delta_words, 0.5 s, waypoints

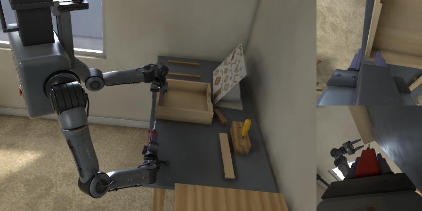R 63 1130 1180, 6 6 100, -18 98 -5, 46. L 85 1083 1461, 0 100 0, 100 0 -7, 40. Base. Camera 1192, 5 61 79, 100 -8 0

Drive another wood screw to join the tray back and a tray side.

R left 4 up 1 tipaway 0 close 10 L right 1 up 1 B500500500
